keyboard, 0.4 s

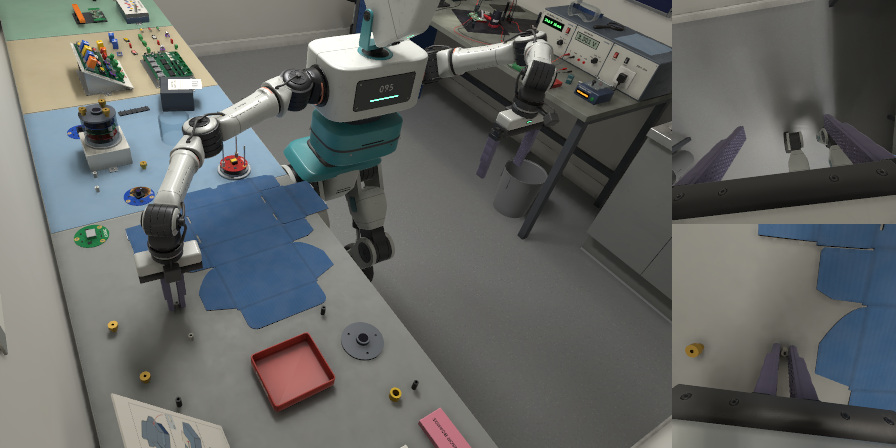R -264 930 692, 0 100 0, 90 0 43, 14. L 524 713 1048, 0 100 0, -86 0 -51, 128. Base. Camera 948, 8 68 73, 99 -11 0

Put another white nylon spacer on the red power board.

R> r8 x14
